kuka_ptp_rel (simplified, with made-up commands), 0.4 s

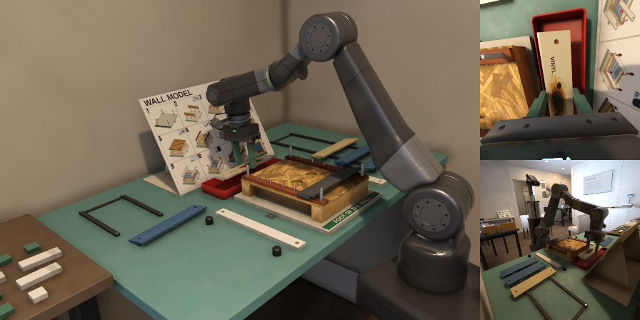R joints -20 45 63 1 79 96, 612 139 46, -13 -4 -99, 96 24 -13, 50. Torso joints 298. Base. Camera -444 788 534, 80 -48 -36, -53 -85 -5

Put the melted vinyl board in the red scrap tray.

PTP_REL {A1 0.05, A2 0.28, A3 0.19, A4 -0.01, A5 -0.46, A6 -0.05}
GRIP(39.6)
